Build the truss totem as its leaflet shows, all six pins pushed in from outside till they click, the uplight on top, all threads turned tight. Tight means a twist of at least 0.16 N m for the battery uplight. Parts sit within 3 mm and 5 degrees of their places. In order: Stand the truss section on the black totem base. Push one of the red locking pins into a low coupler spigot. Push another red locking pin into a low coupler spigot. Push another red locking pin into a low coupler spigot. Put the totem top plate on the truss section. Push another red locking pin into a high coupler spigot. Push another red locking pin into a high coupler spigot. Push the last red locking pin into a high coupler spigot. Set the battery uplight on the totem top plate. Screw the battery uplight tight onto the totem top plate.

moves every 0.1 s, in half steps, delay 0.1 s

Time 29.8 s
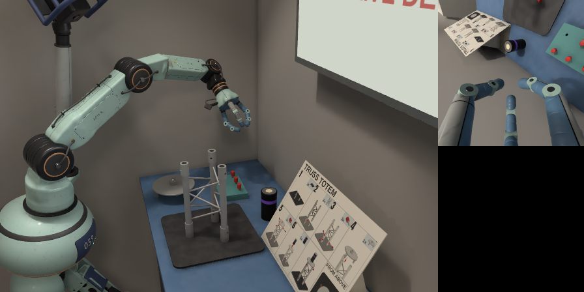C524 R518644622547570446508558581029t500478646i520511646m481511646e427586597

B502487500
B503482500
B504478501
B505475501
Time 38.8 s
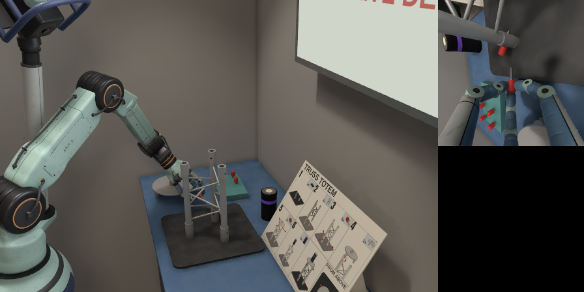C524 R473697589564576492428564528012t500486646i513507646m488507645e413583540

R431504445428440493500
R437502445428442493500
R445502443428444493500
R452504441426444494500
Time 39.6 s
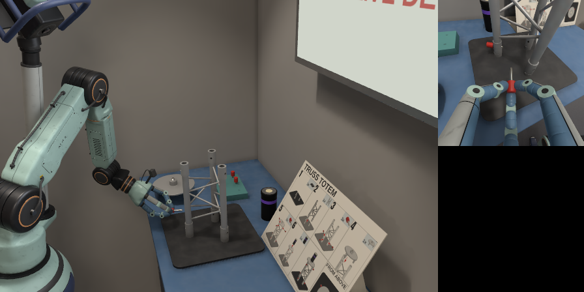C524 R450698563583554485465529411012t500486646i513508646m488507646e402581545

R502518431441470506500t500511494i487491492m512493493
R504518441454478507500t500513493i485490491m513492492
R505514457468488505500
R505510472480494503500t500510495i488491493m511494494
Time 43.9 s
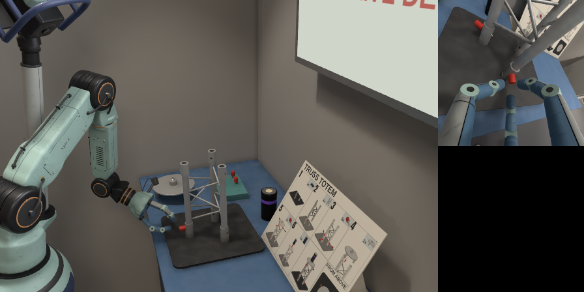C524 R453699551584550480480493402026t500479646i518511646m482510646e407584544

R527486575570554499500t500499500
R536492579571556503500
R543494579572558505500i501500500
R550496577571558507500
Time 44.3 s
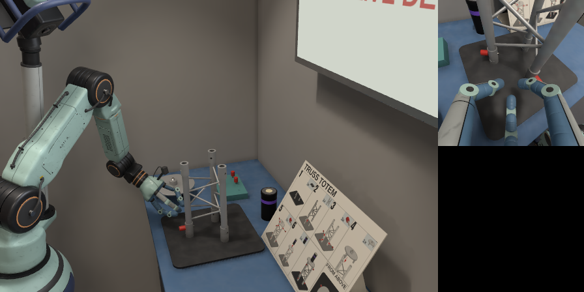C524 R459697567575562476444539427028t500478647i519511646m481511647e407581542

R554496576569558510500
R561494578571558509500
R566492581571556509500
R574490581572554511500
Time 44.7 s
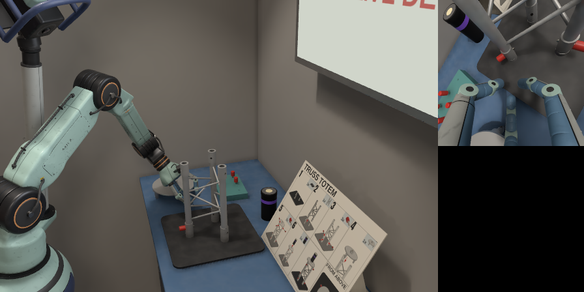C524 R471696584560578483420558485028t500478647i519511647m481511647e412583540

R580488579574554511500
R586484580575556510500
R588482577574554511500
R589484575574554511500
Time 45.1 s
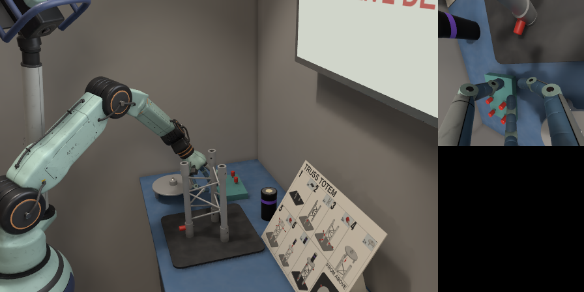C524 R489693603551586505423542548028t500478647i519511647m481511647e420588539

R586486570572554511500
R574494567570552514500
R561504562564550515500
R540514553554542514500
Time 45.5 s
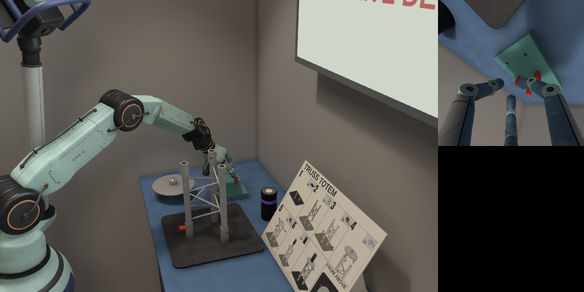C524 R506690618549582529450499587029t500478647i520511647m481511647e427598538

R522520542539530512500
R508520529527520509500
R499518519516514506500
R497512511509508504500
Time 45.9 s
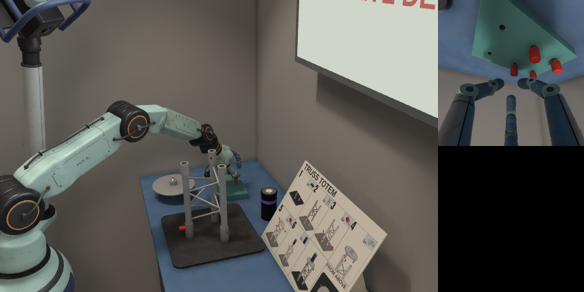C524 R511694627549577540471471591029t500478647i520511647m481511647e430607541

R498510507505504503500
hold
R499502502502500499500
hold
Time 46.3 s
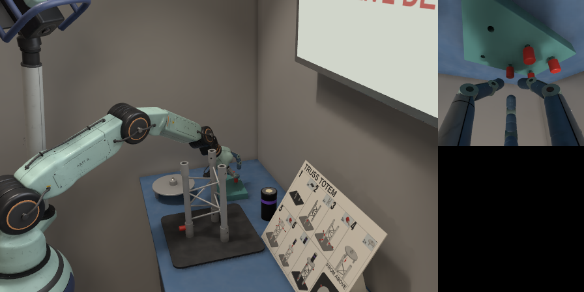C524 R510695628549577541474468591029t500478647i520511647m481511647e430609541

R500500500
hold
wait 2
R501512498
R503524495
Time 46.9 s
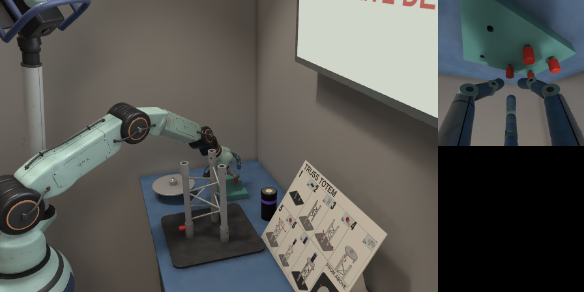C524 R510695628549576542474467591029t500478647i520511647m481511647e430609541

R503528497
R502528499
R500522500
R500514500
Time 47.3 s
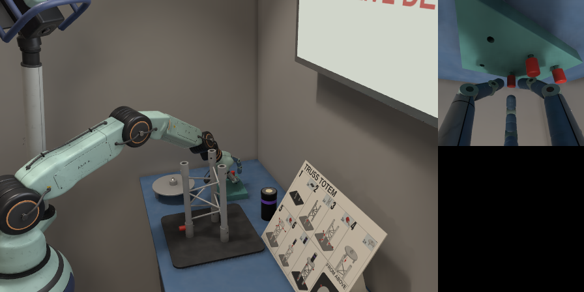C524 R511701628549576541474467591029t500478647i520511647m481511647e431612542

hold
hold
R500500500
Rt500505500i496498500m504497500
hold
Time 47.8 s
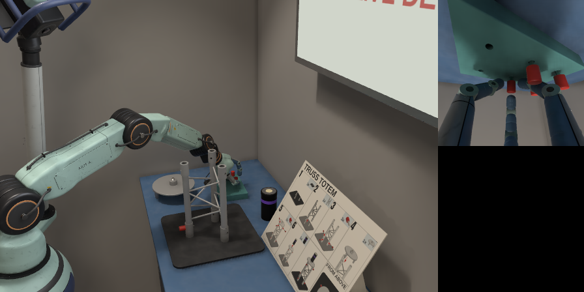C524 R511702628549576542474467591029t500478647i520511647m481511647e431613542

Rt500505500i496498500m504497500
Rt500505500i495498500m505497500
Rt500505500i496498500
Rt500505500i495497500m505497500
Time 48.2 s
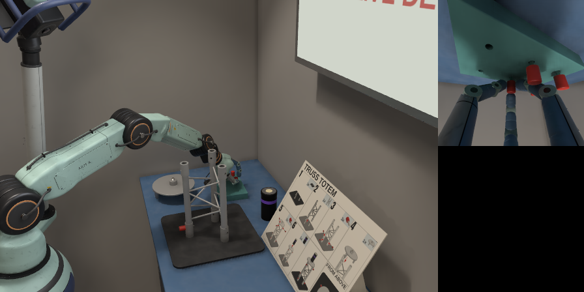C524 R511702628549576542474467591017t500484647i515509647m485508647e431613542

Rt500502499i497498498m503498498
Rt500504497i493496495m508496495
Rt500507495i490494493m511494493
Ri490494495m509495495
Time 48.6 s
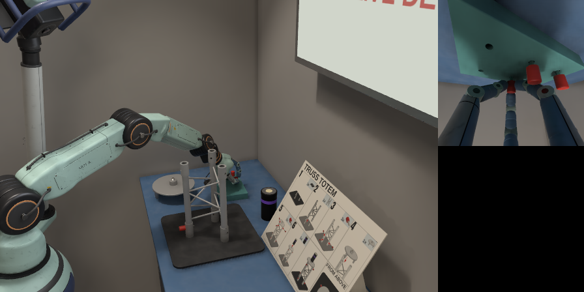C524 R511702628549576542474467591014t500485647i514508647m487507647e431613542

Rt500507497i491495496
hold
hold
R500484500t500511495i486492492m513493493
